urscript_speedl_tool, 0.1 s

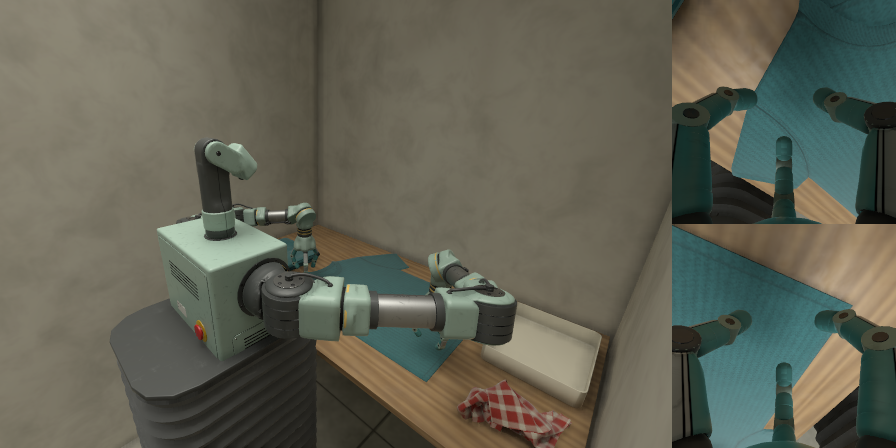R 302 644 762, 0 100 0, -78 0 -62, 65, tips 0 -41 147, 35 20 147, -34 20 147. L -119 647 1178, 0 100 0, 79 0 62, 58, tips 0 38 146, 31 -18 146, -31 -18 146. Base. Camera 1531, 1 36 93, 100 -2 0

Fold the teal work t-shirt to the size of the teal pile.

speedl(in_tool([0.004, -0.003, 0.047, 0.00, 0.01, -0.20]), a=5) # right
rq_move(155) # right
set_thumb([0.000, 0.014, 0.000]) # right
set_index([-0.024, -0.022, 0.000]) # right
set_middle([0.011, -0.018, 0.000]) # right
speedl(in_tool([0.009, 0.010, 0.038, 0.05, 0.00, -0.21]), a=5) # left
rq_move(158) # left
set_thumb([0.000, -0.022, 0.001]) # left
set_index([-0.024, 0.018, -0.006]) # left
set_middle([0.024, 0.017, -0.005]) # left
set_base([0.000, 0.000, 0.00])
